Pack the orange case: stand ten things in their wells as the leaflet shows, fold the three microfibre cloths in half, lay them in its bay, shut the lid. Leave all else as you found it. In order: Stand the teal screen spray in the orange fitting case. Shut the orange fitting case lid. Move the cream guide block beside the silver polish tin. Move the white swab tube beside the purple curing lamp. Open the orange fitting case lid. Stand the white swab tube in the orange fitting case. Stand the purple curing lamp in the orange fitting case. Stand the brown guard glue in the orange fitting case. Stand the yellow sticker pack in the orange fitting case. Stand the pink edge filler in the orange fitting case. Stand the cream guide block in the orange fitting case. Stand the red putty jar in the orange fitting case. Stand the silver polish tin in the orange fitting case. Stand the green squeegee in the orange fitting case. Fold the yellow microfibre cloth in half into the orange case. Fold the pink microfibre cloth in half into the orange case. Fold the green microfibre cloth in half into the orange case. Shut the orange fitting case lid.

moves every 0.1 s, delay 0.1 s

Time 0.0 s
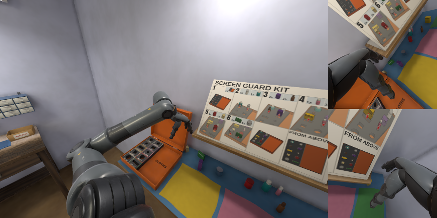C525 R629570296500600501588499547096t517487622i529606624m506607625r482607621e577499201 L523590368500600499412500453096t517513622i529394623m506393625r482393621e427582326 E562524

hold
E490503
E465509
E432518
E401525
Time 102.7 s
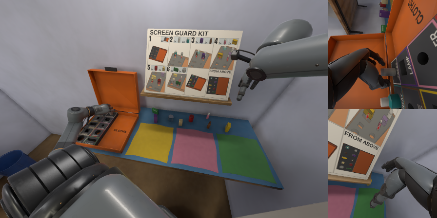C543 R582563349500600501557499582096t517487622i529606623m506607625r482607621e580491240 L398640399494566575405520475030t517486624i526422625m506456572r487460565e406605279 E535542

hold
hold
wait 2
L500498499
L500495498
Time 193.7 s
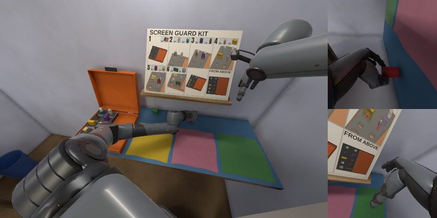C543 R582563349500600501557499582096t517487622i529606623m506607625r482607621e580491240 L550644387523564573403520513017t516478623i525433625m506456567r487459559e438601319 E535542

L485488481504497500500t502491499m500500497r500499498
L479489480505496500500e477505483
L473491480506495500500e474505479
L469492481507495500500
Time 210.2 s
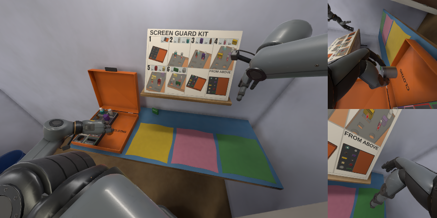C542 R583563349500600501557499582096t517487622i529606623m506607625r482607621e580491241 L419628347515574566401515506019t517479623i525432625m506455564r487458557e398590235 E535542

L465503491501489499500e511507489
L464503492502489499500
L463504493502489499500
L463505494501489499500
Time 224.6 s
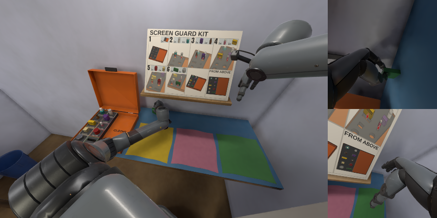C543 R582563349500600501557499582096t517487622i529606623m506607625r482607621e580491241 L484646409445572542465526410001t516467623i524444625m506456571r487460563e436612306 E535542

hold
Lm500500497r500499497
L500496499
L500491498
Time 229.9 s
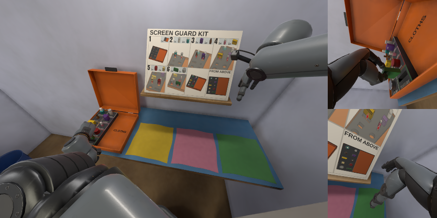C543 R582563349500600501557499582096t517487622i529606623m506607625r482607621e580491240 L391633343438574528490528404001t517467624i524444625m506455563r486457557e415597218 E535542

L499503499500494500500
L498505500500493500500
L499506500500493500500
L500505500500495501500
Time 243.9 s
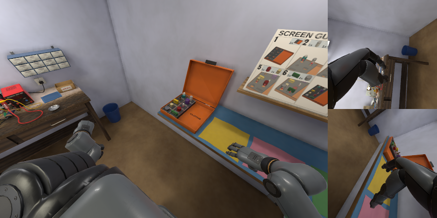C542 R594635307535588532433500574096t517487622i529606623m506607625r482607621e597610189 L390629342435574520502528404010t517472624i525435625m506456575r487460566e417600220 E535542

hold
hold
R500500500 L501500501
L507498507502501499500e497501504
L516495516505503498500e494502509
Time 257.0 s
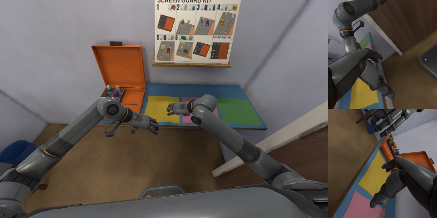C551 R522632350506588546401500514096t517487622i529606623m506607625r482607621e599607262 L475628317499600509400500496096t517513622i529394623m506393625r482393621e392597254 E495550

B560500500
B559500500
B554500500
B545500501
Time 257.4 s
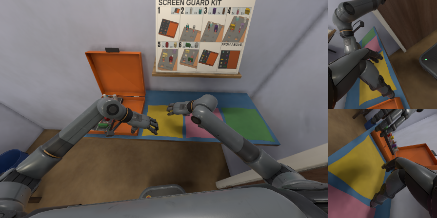C551 R522632350506588546401500514096t517487622i529606623m506607625r482607621e599607261 L475628317499600509400500496096t517513622i529394623m506393625r482393621e392597254 E495550

B533500501
B520500500
hold
hold
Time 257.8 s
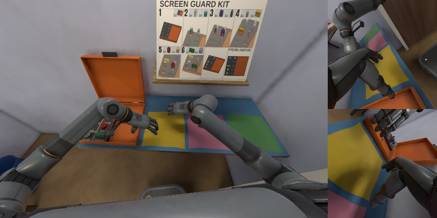C551 R522632350506589546401500514096t517487622i529606623m506607625r482607621e599607261 L475629317500600508400500496096t517513622i529394623m506393625r482393621e392597254 E495550

hold
hold
hold
hold
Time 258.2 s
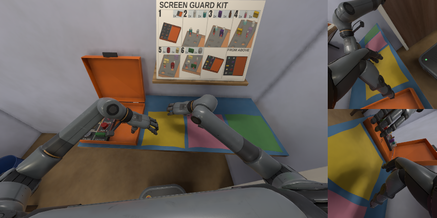C551 R522632350506588546401500514096t517487622i529606623m506607625r482607621e599607262 L475628317499600509400500496096t517513622i529394623m506393625r482393621e392597254 E495550

hold
hold
hold
hold
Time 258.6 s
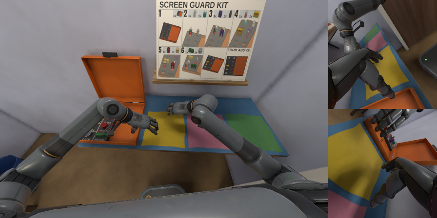C551 R522632351506588546401500514096t517487622i529606623m506607625r482607621e599607262 L475628317499600509400500496096t517513622i529394623m506393625r482393621e392598255 E495550

hold
hold
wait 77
L501500500t500497501i500502501r500501500
R497501501t500506502i499494501m500494500r501494500 L504502500t500488502i499511502m500506500r501506500
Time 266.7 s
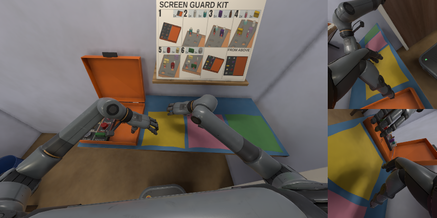C551 R522632350506588546401500514096t517487622i529606623m506607625r482607621e599607262 L475628317499600509400500496096t517513622i529394623m506393625r482393621e392598254 E495550

R494502503500499501500t500511502i499489501m500488500r501488500 L507504500500501500500t500482502i498517502m500512500r501511500
R492504505t500512501i499489501m500488500r501488500 L510506500499502500500m500512500r501511500
R490505506500499502500t500512500i499488500m500488500r501489500 L513507500499502499500t500490500i499510500m500512500r501511500
R488507506500499502500t500510500i499488500m500488500r501488500 L516509500500503499500t500496500i499508500m500512500r501511500
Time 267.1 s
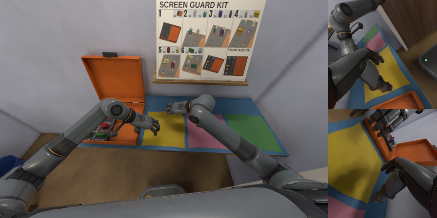C551 R518634352504589546401498513076t517500624i528593625m506594625r483594621e597608264 L480631317500600508400500498070t517495624i527411625m506406625r483406621e395599257 E495550

R487508506501498502500t500511500i499489500m500489500r501489500 L517511500500503499500t500495500i500503500m500511500r501511500
R488508507501498502500t500509500i500497500m500497500r501494500 L517511500499502499500t500496500i500503500m500505500r500504500
R488509506500499502500t500501500i500499500m500499500r500499500 L516511500499502499500i500502500m500504500r500504500
R488509506500499502500t500501500i500498500m500499500r500499500 L516512500499503499500t500502500i500499500m500501500
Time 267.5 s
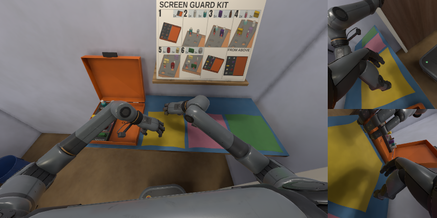C551 R513638355501588547401495511058t517510624i527584625m506586625r484584621e593610267 L487636317502600507400501502058t517490624i527416625m506416625r484415621e399602260 E495550

R489509506501498502500t500511499i499491499m500494499 L516513500499503500500t500497500i500502500m500503500
R490510506501498502500t500501500i500499500m500498500 L516513499499503500500t500500499m500501500
R490511505500499502500t500506500i500497500m500497500 L516513499500503499500t500499500i500500499
R490511505500499502500t500495500i500504500m500501500 L515513500t500494499i500503499m500502499
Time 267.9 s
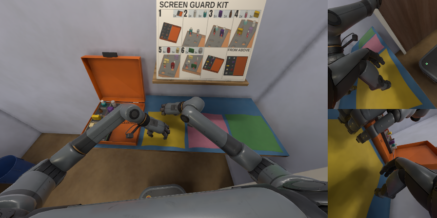C551 R509641358498588547401493508049t517515624i527580625m506582624r484583621e591611268 L493641317502600505400502506055t517489624i527417625m506418625r484417621e403604262 E495550

R490511504 L513513499t500499500i500500499m500499500
R492510503m500501500 L511512499m500499500
R494509503 L510510499t500503500i500499500
R496507502 L507508499
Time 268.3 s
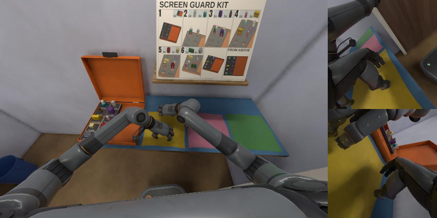C551 R505646359496588547401491508054t517511624i527582624m506583624r484583621e588612270 L499646317503600505400502507053t517488623i527418624m506417625r484417621e407606263 E495550

R497504501 L504505500499500500500t500501500
R498502501 L502503500
hold
hold
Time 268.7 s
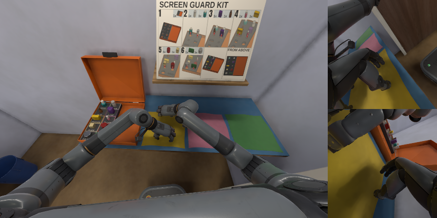C551 R504648360496588547401491508055t517511623i527582624m506583624r484583621e586613270 L500648317503600505400503507055t517489623i527418624m506417625r484417621e409607264 E495550

hold
R500503499 L500502500
R500505500 L500505500
R500506500 L500506500
R500505500 L500505500
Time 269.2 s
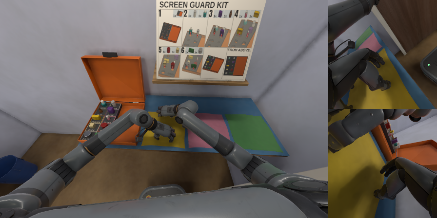C551 R504649360496588547401491508055t517511623i527582624m506583624r484583621e586613270 L500650317503600505400502507055t517489623i527418624m506417625r484417621e410608264 E495550

R500504500 L500504500
R500503501 L500503500
R500502500 L499502500
R500502500
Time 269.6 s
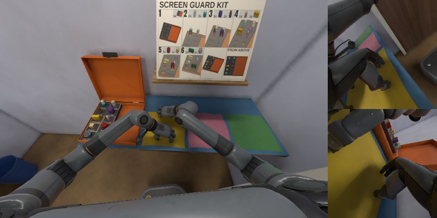C551 R504651360496588548401492508055t517511623i527582624m506583624r484583621e586613270 L500651317503600505400503507055t517489623i527418624m506417625r484417621e410608264 E495550

hold
R500502501
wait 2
Rt500506500i500495500m500495500r500495500 L500502501t500495500i499505500m500505500r500505500
hold
Ri500495500m500495500r500495500 Li499505500m500505500r500505500
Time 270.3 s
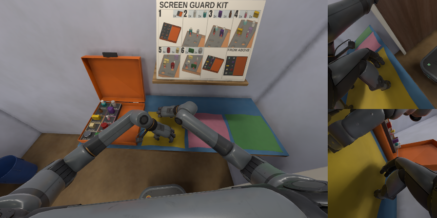C550 R503651360497588548401492508052t516511623i527580624m506580624r484581621e586613270 L500651317503600505400502507052t517489623i527420624m506419625r484419621e410608264 E495550

Rt501505500i500495500m500495500r500495500 Lt500495500i500505500m500505500r500505500
Rt501505500i500496500m500495500r500495500 Lt500495500m500505500r500505500
Ri500495500m500495500r500495500 Lt500499500i500504500m500505500r500505500
Rt501505500i500496500m500495500r500495500 Li500504500m500505500r501506500
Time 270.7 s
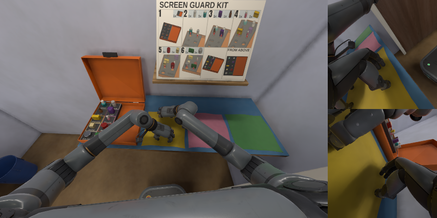C551 R504651360496588548401492508042t515515623i526574624m506574624r485574621e586613270 L500651317502600505400502507045t517488624i526426624m506426625r485426621e410608264 E495550

Rt501505500i500496500m500495500r500495500 Li500504500m500505500r500506500
Rt501505500i500496500m500495500r500495500 Li500504500m500505500r501506500
Rt501506500i500496500m500495500r500495500 Lt500499500i500504500m500505500r501506500
Rt501506500i500496500m500495500r500494500 Li500503500m500505500r501506500
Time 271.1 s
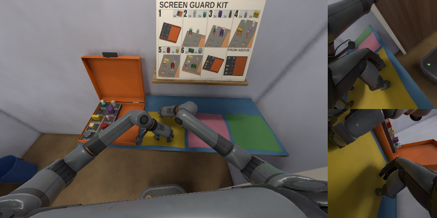C551 R504651360496588548401492508034t515518624i526569624m506568624r486568621e586613270 L500651317502600505400502507040t517489623i526431624m506432625r486433621e410608264 E495550

Rt501506500i500496500m500495500r500495500 Li500503500m500505500r501506500
Rt501506500i500496500m500495500r500494500 Li500503500m500505500r501506500
Rt501506500i500495500m500495500r501494500 Li500503500m500505500r501506500
Rt501506500i500495500m500495500r501494500 Li500503500m500505500r501506500
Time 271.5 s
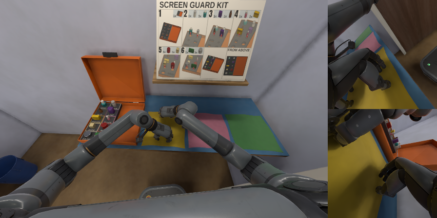C551 R503651360496588548401491508024t516523624i525567625m506562624r486562621e586613270 L500651317502600505400502507036t517488623i525434624m506438625r486440621e410608264 E495550

Rt501506500i499494500m500495500r501494500 Li500504500m500505500r501506499
Rt500506500i499493500m500495500r501494500 Lm500505500r501506499
Rt500506500i499492499m500495500r501494500 Li500504500m500505500r501506500
Rt500506500i499491499m500495500 Li500504500m500506500
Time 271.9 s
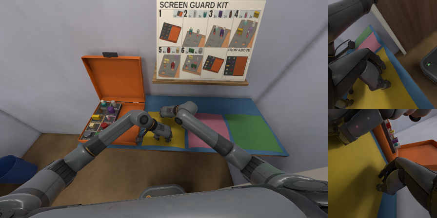C551 R503651360496588548401491508013t517530624i525563626m506556625r487555621e586613270 L500651317503600505400502507031t517488623i525438624m506444625r487447621e410608264 E495550

Rt500506500i499491499m500496500 Lm500506499r500505500
Rt500506500i499492499m500497500 Li500504500m500506499
Rt500506500i499492499 Li500504500m500505500
Rt500506500 Li500504500
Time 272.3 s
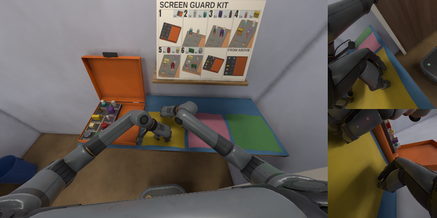C551 R503651360496588548401491508000t517537624i524556626m506552625r487552621e586613270 L501651317503600505400502507026t517488623i525441625m506451624r487452621e410608264 E495550

Rt500504498i500495498m500499499 Li499505500
Rt501510497i499491497m500497499 Li499506500
Rt502513495i499490496m500496498 Li499507500
Rt501509497i499492497m500497499 Li499508499
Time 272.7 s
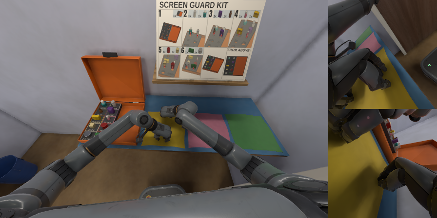C551 R503651360496588548401491508000t517542623i524553625m506550624r487552621e586613270 L501651317503600505400503507022t517488623i524445626m506453625r487453621e410608264 E495550

Rt500502500i500496499m500499500 Lt500488500i500506498m500501499
Lt501480498i499509496m500503498
Lt500487500i500502499m500499500
Rt501501499i500498499m500500499 Lt500487500m500499501
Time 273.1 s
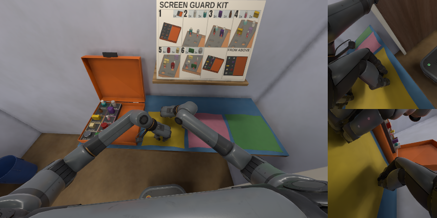C551 R503651360496588548401491508000t516541624i524552625m506551625r487552621e586613270 L500651317503600505400502507004t517477623i523457622m506455624r487453621e410608264 E495550

Ri500499499 Lt500492500
Lt500490500
Rt501504499i500497499m500499500 Lt500489500
L501503500t500489500
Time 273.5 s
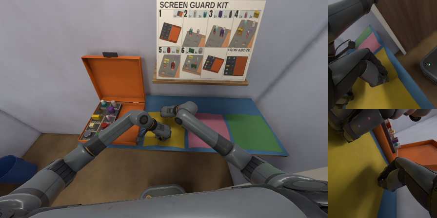C550 R503651360496588548401491508000t517541623i524552625m506551624r487552621e586613270 L500651317502600505400502507002t517474625i523457622m506453625r487453621e410608264 E495550

Lt500487499
Lt500485498
Lt501484498
Lt501486498
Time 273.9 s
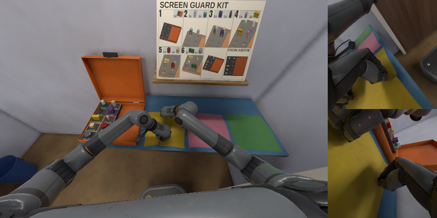C550 R503651360496588548401491508000t517541623i524552625m506551625r487552621e586613270 L500651317502600505400502507000t516468626i523456622m506453625r487453621e410608264 E495550

Ri500497499 Lt501486498
Rt500503499 Lt502485496i500500501m500501499
Lt503478493i500504498m500503498
Lt504472490i499509496m500505497
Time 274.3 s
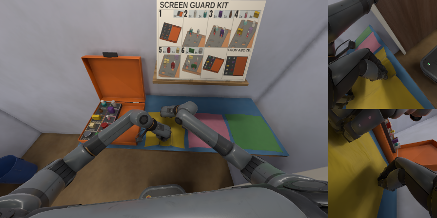C550 R503651360496588548401491508000t516541623i524552625m506551625r487552621e586613270 L500651317502600505400502507000t515463625i523453624m506453625r487453621e410608264 E495550

hold
Lt504476491
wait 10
R501502500500500500500
R501502500500500501500
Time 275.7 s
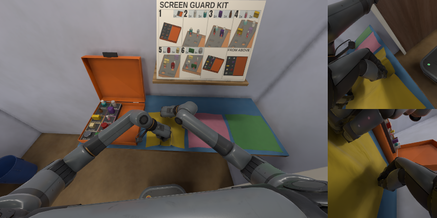C550 R503651360496588548401491508000t516541623i524552625m506551625r487552621e586613270 L500651317503600505400502507000t515461625i523454623m506453624r487453621e410608264 E495550

hold
L501503500500501499500
hold
L501503501500500499500
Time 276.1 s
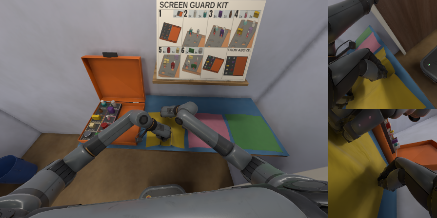C551 R503651360495588548401490508000t516541623i524552625m506551625r487552621e586613270 L500651317503600505400503508000t515461625i523454623m506453624r487453621e410608264 E495550

R501502501500500501500
hold
hold
R501502500500500501500
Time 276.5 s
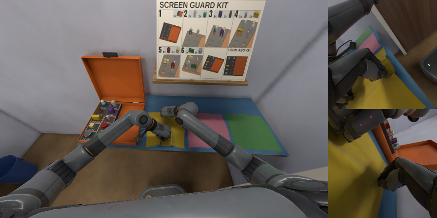C550 R503651360494588548401489507000t516541623i524552625m506551625r487552621e586613270 L500651317504600505400503508000t515461625i523454623m506453624r487453621e410608264 E495550

Ri500498499
L501503500500500499500
R501502501499500501500
hold
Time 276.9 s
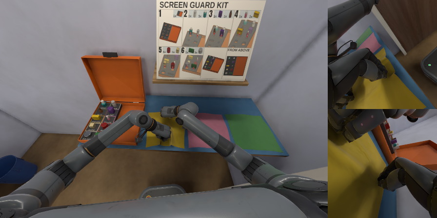C550 R503651360493588548401487507000t516541623i524552625m506551625r487552621e586613269 L500651317504600505400504508000t515461625i523454623m506453624r487453621e410608263 E495550

R501502500500500501500
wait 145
Rt500502499
Rt500497500i500503501m500504501r500505501 Lt503484494i500502499m500499499r500494501
Rt500483501i502519502m500514501r498518501 Lt502507500i502482504m500484502r498479502
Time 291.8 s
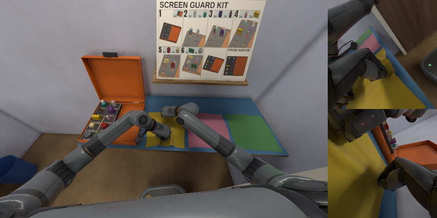C551 R503651360492587548401486507000t516541623i524552625m506551625r487552621e587613269 L500651317504600505400504508000t515461625i523454623m506453624r487453621e410608263 E495550

Rt500470501i503531502m500530501r497530501 Lt502520500i503466502m500466501r497468502
Rt500470500i503530501r498524500 Lt501529499i503464501m500467500r497470500
R500502501500500499500t501476499i502518498m500516499r499513499 Lt502532499r498482498
R501503501499500498500t502481499i501508498m500510499r499508498 Lt501529497i502479496m500490498r499492498
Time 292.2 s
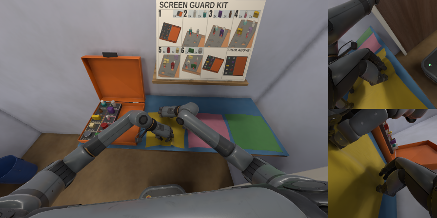C550 R503651360492587548401486507045t515518624i527580626m506578626r485579623e586613269 L501651317505600505400504508037t516477624i526425626m506421625r485421623e410608263 E495550

R501503500499500498500t503486499i500503499m500506499 Lt502524497i501493499m500496500r500496499
R501503500t503488499 L498503501500500501500t501519497m500497500
R501503500500500499500 Lt501512498
R501503500500501498500t504492500 Lt500505499i500502500
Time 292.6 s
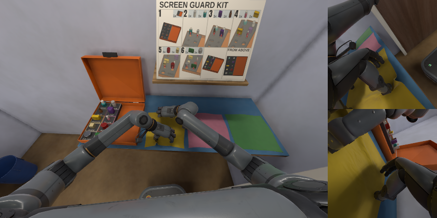C551 R503651360493588548401489507061t515507623i527585625m506585625r484585621e586613270 L501651317504600505400504508069t518500621i527413624m506415625r484415621e410608263 E495550

R501502500499501498500t502501501i500499500m500499500r500496500 L500501500t500502501i500502500
R501502500499500499500t502511501i500495500m500497500r501494500 L500501500500500501500t499493502
Rt502519500i499491499m500495499 Lt499492502
Rt502520499i499491499m500494499 Lt499492501
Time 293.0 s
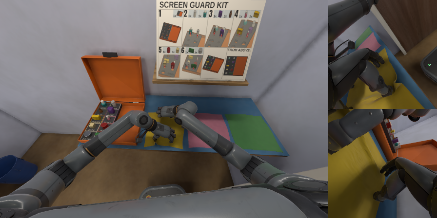C551 R503651360496588548401492508061t516506623i527583625m506584625r484582621e586613270 L500652317503600505400503508071t518503622i527414624m506415624r484415621e410608263 E495550

R500502501t502513499m500495499r500495500 Lt500492501
Ri500496500m500494500r501493500 Li500503500m500501500r500503500
Rt500492501i500505501m500501501r500502500 Lt500487501i499507500m500504500r501506500
Rt500484501i501510501m500508501r499509500 Lt501480500i499511500m500506500
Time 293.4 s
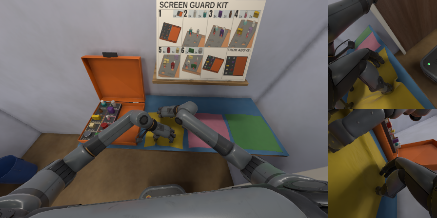C551 R504651360496588547401492508038t517521623i526574624m506578624r485576621e586613270 L500652317502600505400502508066t517498623i527415624m506415624r484415621e410608264 E495550

Rt501482500 Lt501480500i499510500r500504500
Rt501483500 Lt501485499m500504499r500504500
Rt502487500 Li500504499m500504499r501507500
Rt502491500 Lt501494500i500502500m500504500r501507500
